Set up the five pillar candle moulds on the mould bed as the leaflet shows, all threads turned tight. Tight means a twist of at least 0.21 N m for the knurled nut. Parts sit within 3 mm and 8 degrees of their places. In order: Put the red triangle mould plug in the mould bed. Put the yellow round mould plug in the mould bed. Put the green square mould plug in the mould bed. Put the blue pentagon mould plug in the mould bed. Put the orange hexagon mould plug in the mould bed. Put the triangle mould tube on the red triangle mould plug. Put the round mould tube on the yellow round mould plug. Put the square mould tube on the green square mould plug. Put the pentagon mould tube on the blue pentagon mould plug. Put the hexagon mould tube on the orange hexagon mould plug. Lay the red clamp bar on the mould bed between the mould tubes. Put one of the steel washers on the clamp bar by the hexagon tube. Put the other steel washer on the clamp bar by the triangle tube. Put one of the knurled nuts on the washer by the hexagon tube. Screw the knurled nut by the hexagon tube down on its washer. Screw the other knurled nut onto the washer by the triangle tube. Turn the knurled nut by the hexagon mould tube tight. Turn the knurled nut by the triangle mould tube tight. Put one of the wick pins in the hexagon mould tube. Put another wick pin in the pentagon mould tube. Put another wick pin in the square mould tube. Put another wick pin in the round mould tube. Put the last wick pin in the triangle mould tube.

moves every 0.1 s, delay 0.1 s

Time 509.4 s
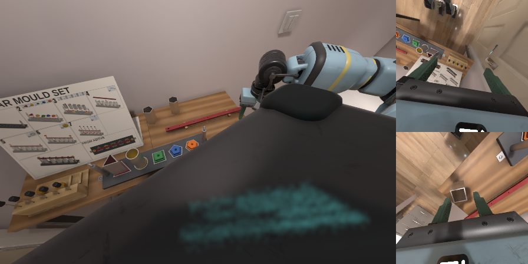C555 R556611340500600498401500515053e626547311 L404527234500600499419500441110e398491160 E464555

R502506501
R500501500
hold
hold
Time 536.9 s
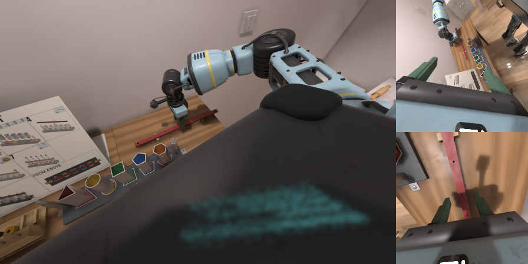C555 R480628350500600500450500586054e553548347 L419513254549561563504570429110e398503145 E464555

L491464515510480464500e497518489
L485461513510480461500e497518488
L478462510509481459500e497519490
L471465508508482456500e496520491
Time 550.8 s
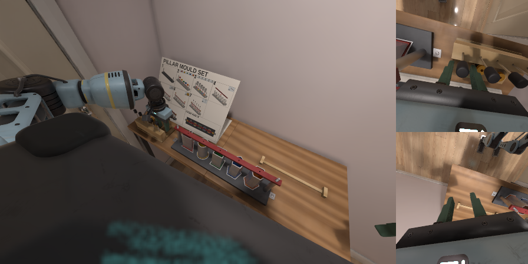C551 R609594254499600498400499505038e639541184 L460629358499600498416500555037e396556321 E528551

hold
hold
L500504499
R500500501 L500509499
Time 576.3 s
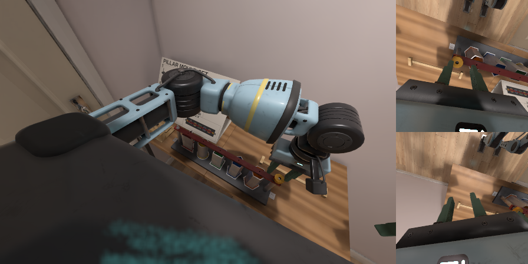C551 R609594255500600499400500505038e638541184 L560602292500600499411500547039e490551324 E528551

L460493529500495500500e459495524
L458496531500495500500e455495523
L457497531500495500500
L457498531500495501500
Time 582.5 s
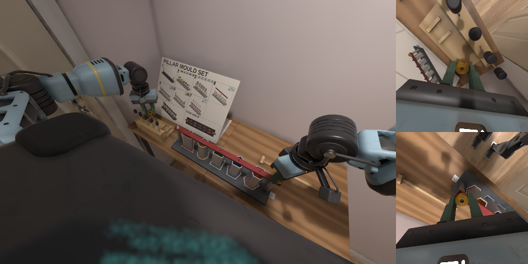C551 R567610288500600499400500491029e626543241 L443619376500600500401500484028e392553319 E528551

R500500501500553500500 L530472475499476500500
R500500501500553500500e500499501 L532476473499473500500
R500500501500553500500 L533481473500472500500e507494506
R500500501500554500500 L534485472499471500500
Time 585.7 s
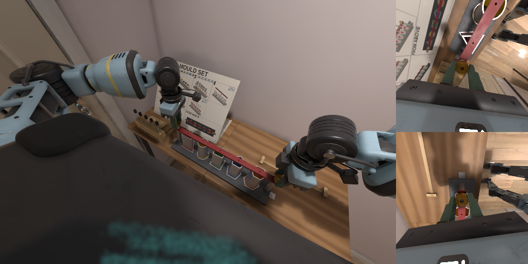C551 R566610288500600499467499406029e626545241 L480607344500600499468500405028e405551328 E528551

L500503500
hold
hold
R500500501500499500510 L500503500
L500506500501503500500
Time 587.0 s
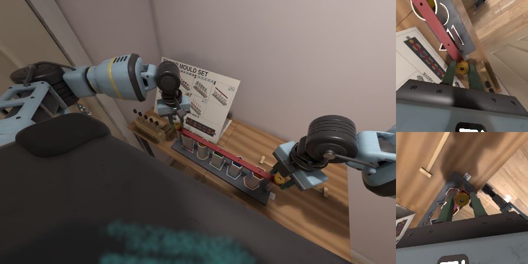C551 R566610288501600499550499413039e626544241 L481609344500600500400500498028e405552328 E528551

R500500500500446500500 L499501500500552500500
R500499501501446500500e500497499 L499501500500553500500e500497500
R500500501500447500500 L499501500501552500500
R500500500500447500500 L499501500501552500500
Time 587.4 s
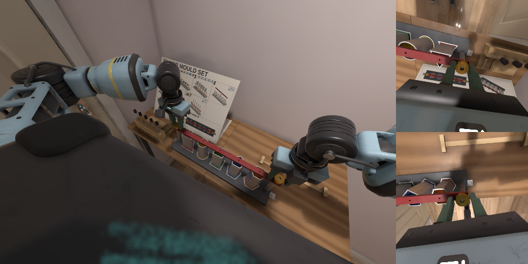C551 R566610288501600500597499478039e626544241 L481609344500600500429501570028e405551328 E528551

R500500500500446500500 L499501500500552500500
R500499500500446500500e500497500 L499501500500553501500e501497501
R499500500500446500500 L499501500501552501500
R499500500500446500500 L499501500500552500500
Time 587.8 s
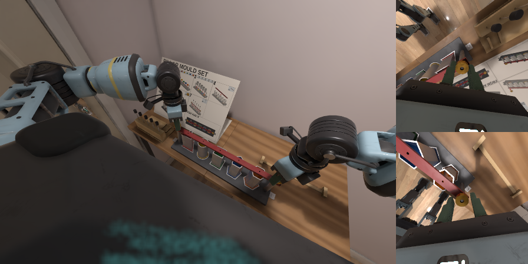C551 R566610288500600500583500556039e626544241 L481609344500600500501500600028e405551328 E528551

R500500500500446500500 L499501501500552500500
R500500500500446500500e500497500 L499501501501552500500
R500500500500446500500 L499501501501553500500e500497500
R500500501500447500500 L499501501500553500500
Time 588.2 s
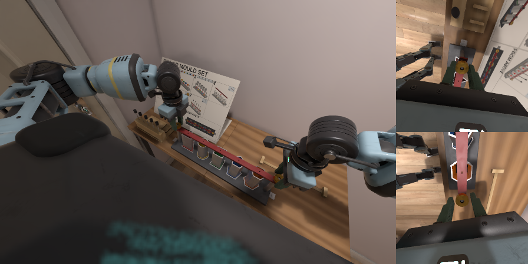C551 R566610288500600500515500599039e626543241 L481609344500600500572500569028e405550328 E528551

R500500500499446500500 L499501501500552500500
R500500500499447500500 L499501501501551500500
R499500500500447500500e500498501 L499501501501552500500e499497500
R499500500500446500500 L499501501500553500500
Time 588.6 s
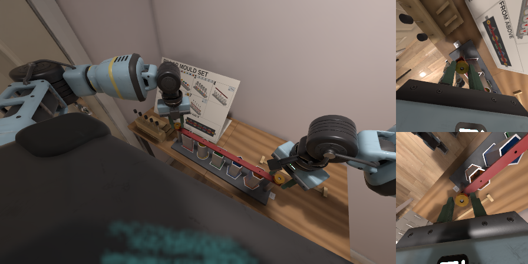C551 R566610288500600499438501578039e626543241 L481609344500600500600500497028e405550328 E528551

R500500500500446500500 L499501501500552500500
R500499501500447500500 L500501501500552500500
R500500501500447500500e499497501 L500501501500552500500e500498500
R500500500500446500500 L500501501500548500500
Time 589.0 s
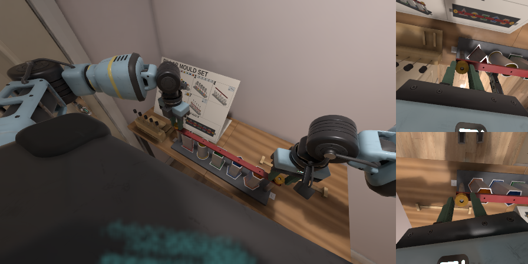C551 R566609288500600499400500508039e626542241 L480609344500600500567500426028e405549328 E528551

R500500500500446500500 L500501501500530500500
R500500501500450500500 L500501501500511500500
R500500501500469500500
hold
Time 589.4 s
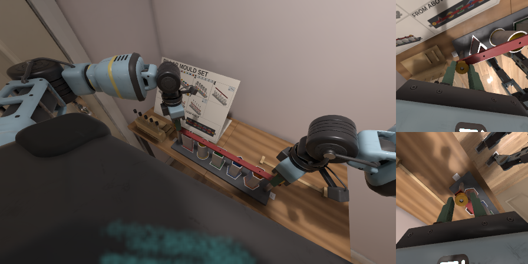C551 R566609288500600499422500438039e626543241 L480609344500600500535500406028e405549328 E528551

hold
R500500500500500500500
hold
R500500501500500500478 L500501501500499500510
hold
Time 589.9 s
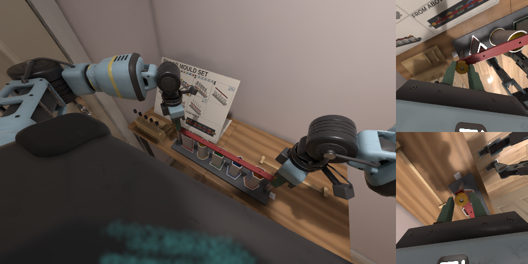C551 R566609288500600499425500434038e626543241 L480609344500600500535500406028e405549328 E528551

hold
R500500500
R500500500500504500500 L500499499500496500500
R500500500500523500500e499497501 L500499499500477500500
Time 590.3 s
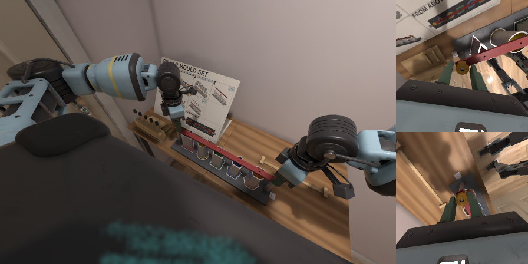C551 R566609288501600499424500435029e626543241 L480609344500600500537500407038e405549328 E528551

R500500500500543500500 L500500500500457500500
R500500500499552500500 L500500500500448500500
R500500500500553500500 L500500500500446500500e500498500
R499500500500554500500 L500500500500445500500
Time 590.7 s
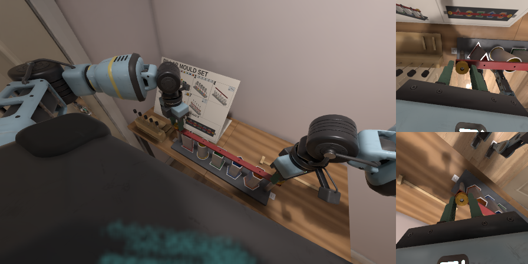C551 R566609288501600498400500493029e626543241 L480609344500600499585500447038e405550328 E528551

R499500500500554500500e500499500 L500500500500446500500
R499500500500553500500 L499501500500447500500
R499500500500554500500 L499500500500446500500
R499500500500554500500e500500500 L500500500500446500500
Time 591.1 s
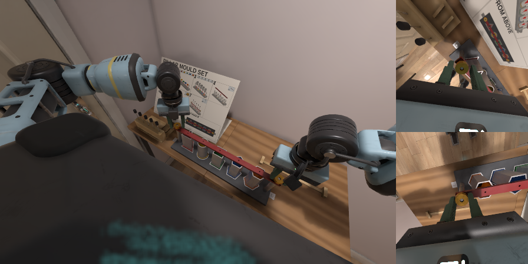C551 R566609288500600499427501568029e626543241 L480609344500600500596500527038e405550328 E528551

R498500500500554500500 L500500500500445500500e501498500
R498500500500553500500 L500500500500446500500
R498500501500554500500 L500500501500446500500
R498500501500554500500 L499501500499446500500
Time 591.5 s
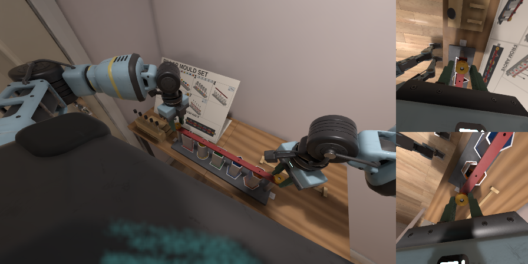C551 R567610288500600499500501600029e626544241 L481609344500600500545500589038e405551328 E528551

R498500501500553500500e500499501 L499500500500446500500
R498500501500554500500 L499500500500446500500e499498500
R498500502501554500500 L500500500500446500500
R499500502501553500500 L500500501500446500500
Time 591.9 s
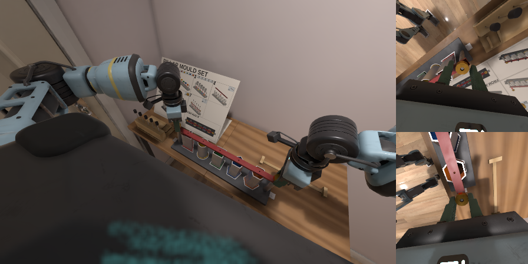C551 R567610288500600499574500567029e626543241 L480609344500600500464500593038e405551328 E528551

R499500502501553500500 L500501501500446500500
R499500502501554500500e500500500 L500500501500446500500e500500500
R499500502501554500500 L500500500499447500500
R499500502501554500500 L500500500500446500500
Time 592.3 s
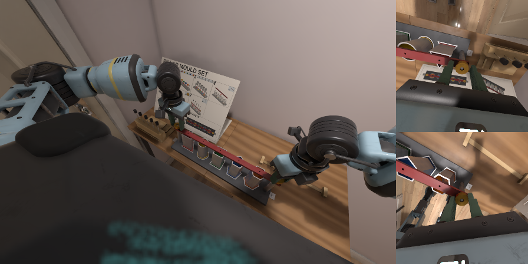C551 R566610288500600499600500492029e626544241 L481609344500600500407500537038e405552328 E528551

R500500502501553500500e499500501 L499501500500446500500
R500500502500553499500 L499500500500446499500e498499499
R500500502500554499500 L500500500500446500500
R500500502501554499500 L500500501500446500500
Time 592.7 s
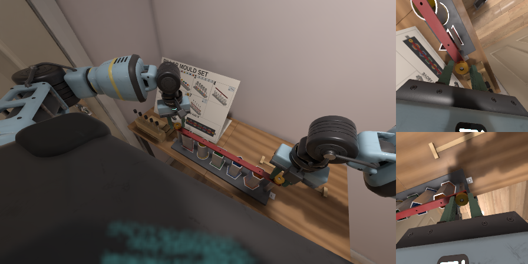C551 R566610288501600499562499422029e626545241 L480609344500600500410500457038e405552328 E528551

R500500502501553500500 L500501501500446500500
R500500501500554500500e500500500 L500501500500446500500e500499500
R500500501500551500500 L500500500500450500500
R500500501500531500500 L500499500500469500500
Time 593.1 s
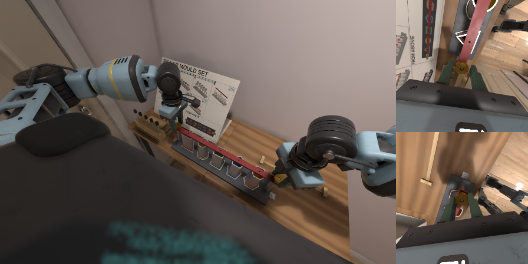C551 R566610288501600499486499401029e626545241 L481609344500600500470500405038e405552328 E528551

R500500501500511500500 L500501500500489500500
L500501500
hold
R500500501500499500510 L500500500500500500478
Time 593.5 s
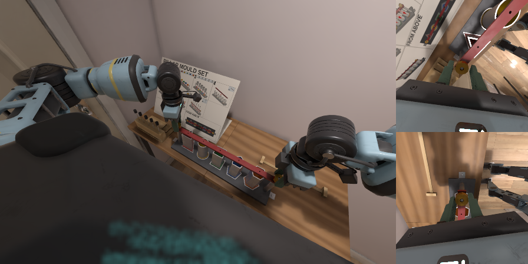C551 R566610288501600499468499405029e626546241 L481609344500600500488500401038e405553328 E528551

L500500501
hold
hold
R501501499500496500500 L500500501500504500500
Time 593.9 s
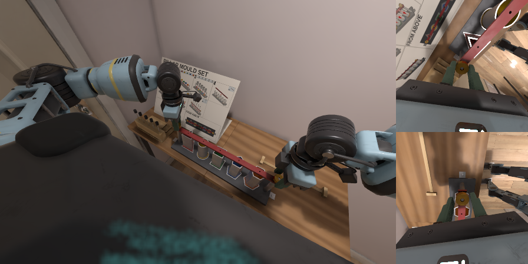C551 R566610288500600499469499405039e626546241 L481609344500600500488500401028e405553328 E528551

R501501499500478500500 L500500501500523500500
R500500500500457500500 L500500501500543500500
R500500501500448500500e500496501 L500500501500553500500e500497500
R500500500500447500500 L500500501500554500500
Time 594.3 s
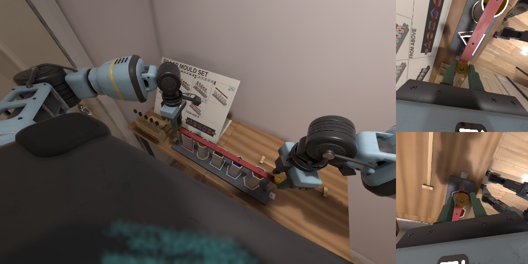C551 R566610288501600499512499401039e626545241 L481609344500600500446500416028e405552328 E528551

R500500500500446500500 L500500501500554500500
R500500500500446500500 L500500501500554500500
R500500501500446500500e500497500 L500500501500554500500e500497500
R500500501500447500500 L500500500500554500500
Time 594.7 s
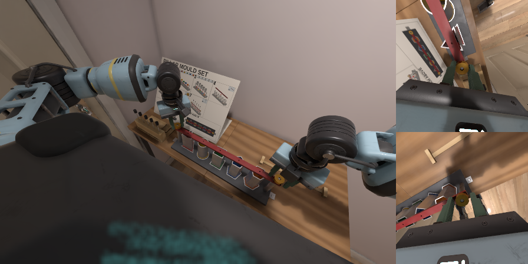C551 R566610288501600499581499442039e626544241 L481609344500600500402500483028e405552328 E528551

R500500500500447500500 L500500500500554500500
R500500500500446500500 L500500500500554500500
R500500500500446500500e500497500 L500500501500554500500e500497501
R500500500500446500500 L500500501500555500500
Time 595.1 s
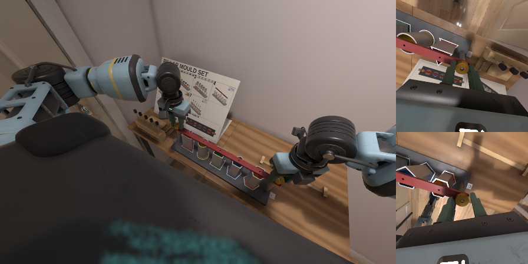C551 R566610288501600499598499519039e626544241 L481609344500600500420500560028e405551328 E528551

R500500500500446501500 L500500501500555500500
R500500500500447501500 L500500501500554500500
R500500500500447500500e500497500 L500500501500554500500e500497500
R500500501500446500500 L500500501500554500500
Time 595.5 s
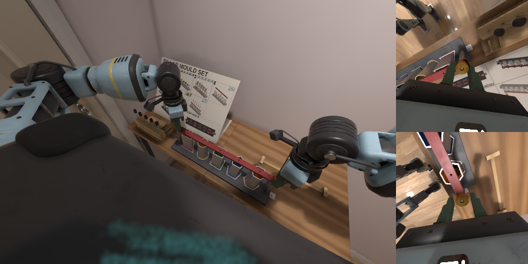C551 R566610288500600499553501585039e626544241 L481609344500600499491501600028e405551328 E528551

R500500501500446500500 L500500501500554500500
R500501500500447500500 L500500501500554500500
R500500500500446500500e499497501 L500500501500555500500e500497500
R500500500500446500500 L500500501500554500500
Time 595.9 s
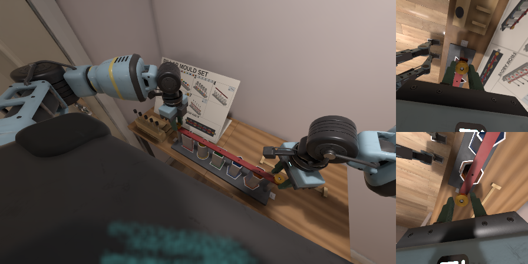C551 R566610288500600499474501596039e626543241 L481609344500600500567500574028e405551328 E528551

R500500500500446500500 L500500501500554500500
R500500500500446500500 L500500501500554500500
R500500500500446500500e499497501 L500500501500554500500e499497500
R500500500500446500500 L500500501500555500500
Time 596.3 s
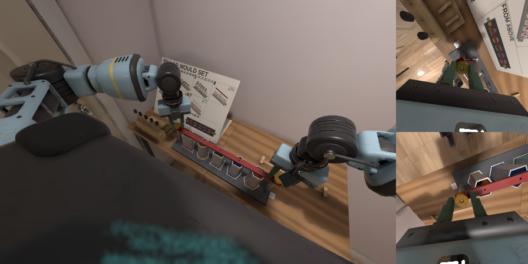C551 R566610288500600499411500546039e626543241 L481610344500600500600500500028e406550328 E528551

R500500500500447500500 L500500501500555500500
R500500500500447500500 L500500501500554500500
R500500501500446500500e499498502 L500500501500554500500e499497500
R500500501500449500500 L500500501500551500500
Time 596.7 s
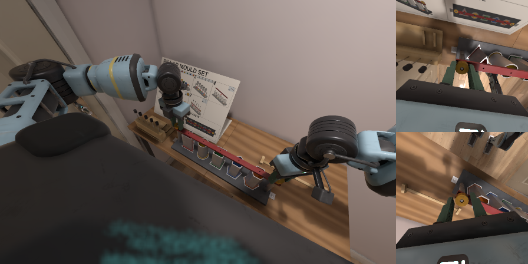C551 R566610288500600499406500466039e626542241 L481610344500600500568500426028e406550328 E528551

R500500500500469500500 L500500501500531500500
R500500500
R500500500500499499500 L500500501500501500500
hold
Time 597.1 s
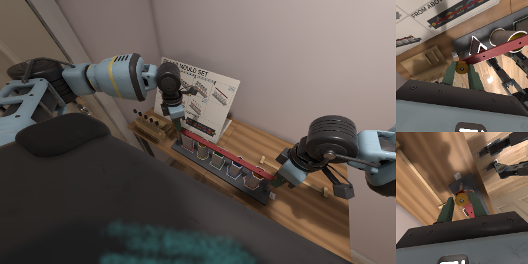C551 R566610288500600499425499434039e626542241 L481609344500600500535500406028e405549328 E528551

R500500501500500500478 L500500501500500500510
hold
hold
hold
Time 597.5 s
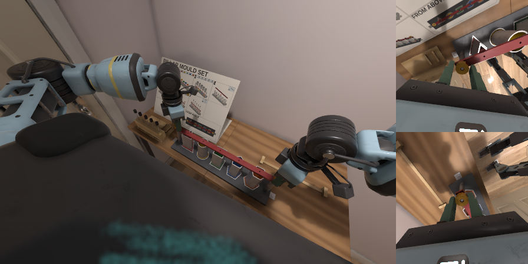C551 R566610288501600499425500434029e626542241 L481609344500600500535500406038e405549328 E528551

R500500500500504500500
R500500500500523500500 L500500499
R500500500500543500500e500499500 L500500499500496500500
R500500500500552500500 L499500499500477500500
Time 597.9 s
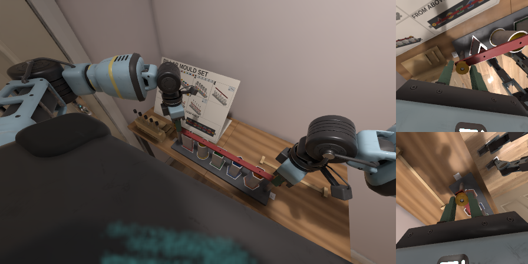C551 R566610288501600499411500454029e626542241 L481609344500600500536500407038e405549328 E528551

R500500500500554500500 L499500500500457500500
R500500500500554500500 L500500500500448500500e500499500
R499500500500554500500 L500500500500446500500
R499500500500553500500e500499500 L500500500500447500500
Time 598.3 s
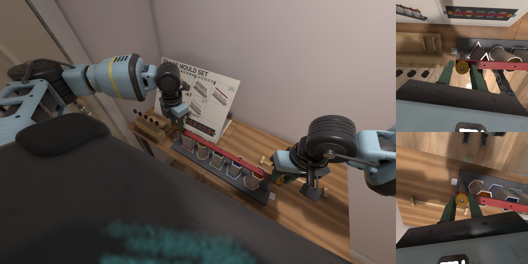C551 R566610288500600498406501533029e626543241 L480609344500600500585500447038e405550328 E528551

R499500500500554500500 L500501500500446500500
R499500500500554500500 L500500501500446500500
R499500500500554500500e500500500 L500500500500446500500e500499500
R499500500500554500500 L499500500500446500500
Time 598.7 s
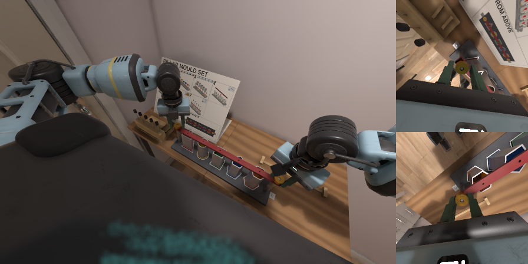C551 R566610288500600499460501592029e626543241 L481609344500600500597500526038e405550328 E528551

R499500501500553500500 L499500500500446500500
R499500501500554500500 L500500500500446500500
R499500501500554500500e499499501 L500500500500447500500e501499500
R499500501500554500500 L500500500500446500500
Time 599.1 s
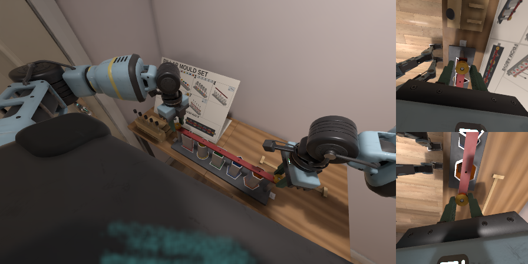C551 R566610288500600499540501592029e626544241 L480609344500600500547500588038e405551328 E528551

R499500501500554500500 L500500501500446500500
R499500501500554500500 L499501500499447500500
R499500501500554500500e499499502 L500500500500447500500e500500500
R499500501500553500500 L500500500500447500500
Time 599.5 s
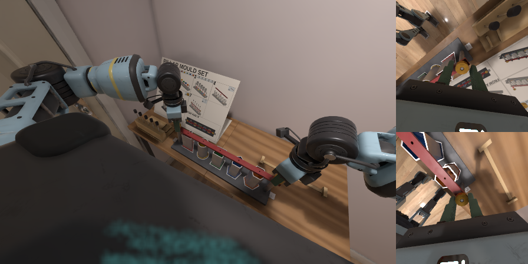C551 R566610288500600499594500533029e626544241 L480610344500600500467500595038e405551328 E528551

R499500501500554500500 L500500501500446500500
R500500501500554500500 L499501501500446500500e499500500
R500500501500554500500e499500501 L499501500500446500500
R500500501500554500500 L500500500500446500500
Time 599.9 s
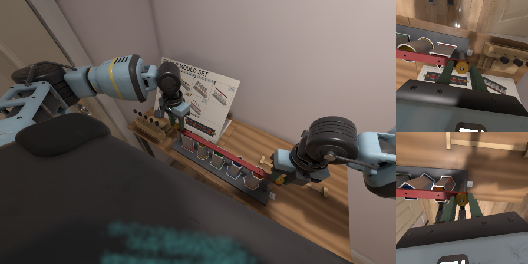C551 R566610288500600499589499453029e626544241 L480610344499600500409500541038e405551328 E528551

R500500501500554500500 L501499500500446500500
R500500501500553500500e499500502 L500501500500447500500
R500500501500554500500 L500500500500446500500
R500500501500554500500 L500500500500447500500e500499500
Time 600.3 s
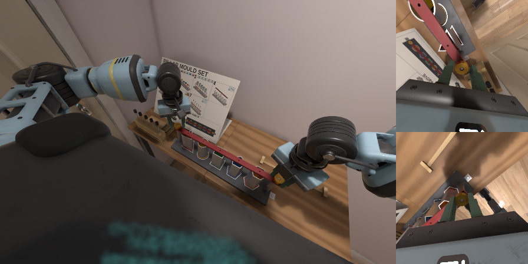C551 R566610288501600499526499403029e626545241 L480610344500600500408499460038e405553328 E528551

R500500501500550500500 L500500500500446500500
R500500501500531500500 L500500500500446500500
R500500500500511500500 L500500500500450500500
L500500501500469500500
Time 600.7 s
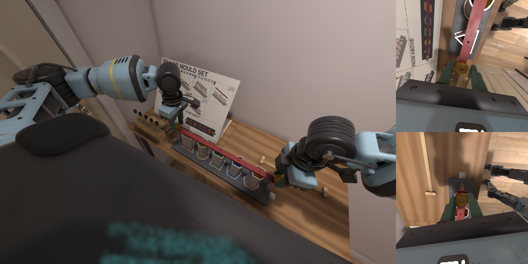C551 R566610288501600499468499405029e626546241 L480609344500600499466499406038e405553328 E528551

L500500500500489500500
L500500500
hold
R500500500500500500510 L500500500500501500478
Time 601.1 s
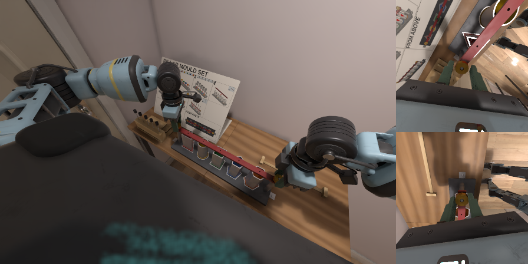C551 R566610288501600499468499405029e626546241 L480609344500600499484499401038e405553328 E528551

hold
L500500500
hold
L500500500500503500500
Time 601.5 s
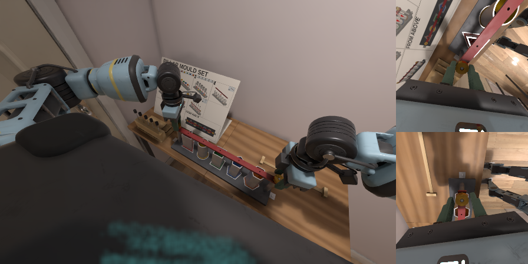C551 R566610288501600499468499405039e626546241 L480609344500600499483499401028e405553328 E528551

L500500500500522500500e499496500
R500500501500496500500 L500500500500543500500
R500500501500477500500 L500500500500552500500
R500501500500457500500 L500500500500554499500
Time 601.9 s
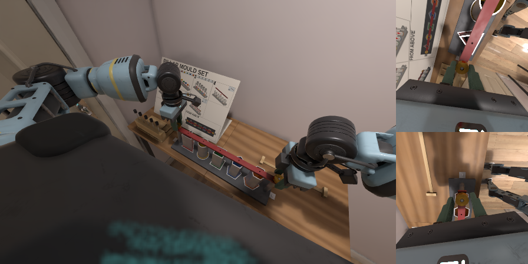C551 R566610288501600499475499403039e626546241 L481610344500600499443499418028e406553328 E528551

R500500500500448500500e499496501 L500500500500554499500e499497500
R500500500500446500500 L500500500500554500500
R499500500500447500500 L500500500500553500500
R500500500500446500500 L500500500500554500500
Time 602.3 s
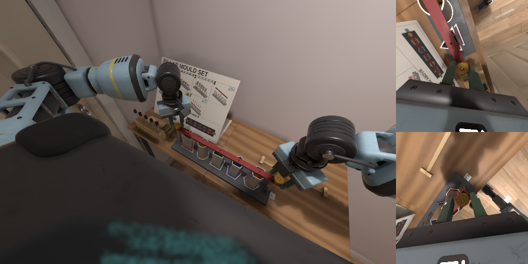C551 R566610288501600499551499414039e626545241 L481610344500600499401500486028e405552328 E528551

R500500500500446500500e500497500 L499500500500554500500e499497500
R500500500500447500500 L499500500500554500500
R499499500500446500500 L499500500500554500500
R500500500500446500500 L499500500500553500500
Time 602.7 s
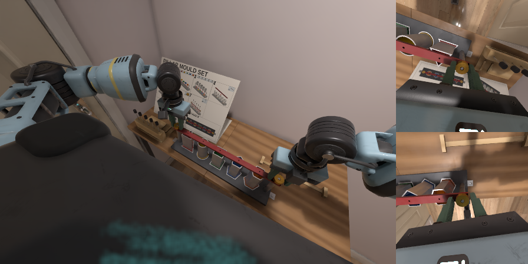C551 R566610288500600499598499478039e626544241 L480610344500600500423500563028e405551328 E528551

R500500500500446500500e500497499 L499500500500553500500e499497500
R500500500500447500500 L499500500500554500500
R499500500500447500500 L499500500500554500500
R499500500500446500500 L499500500500554500500
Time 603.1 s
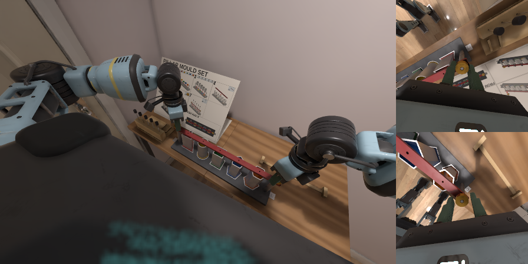C551 R566610288500600499582500557039e626544241 L481610344500600500494500600028e405551328 E528551

R500499500500446500500e500497500 L499500500500553500500e499497500
R500500500500447500500 L499500500500553500500
R500500500500447500500 L499500500500554500500
R500500500500446501500e500498500 L499500500500554500500
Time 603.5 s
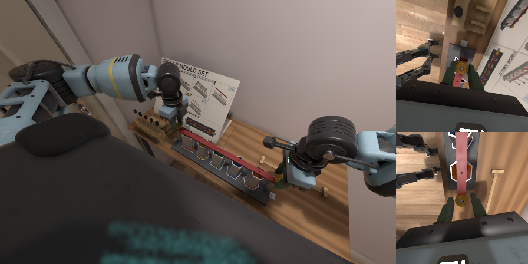C551 R566610288500600499515501599039e626544241 L481610344500600500569500573028e405551328 E528551

R500500500500446500500 L499500500500554500500
R500500499500446500500 L499500500500554500500e500497500
R499500500499446500500 L499500500500554500500
R500500500499447500500 L500500500500553500500
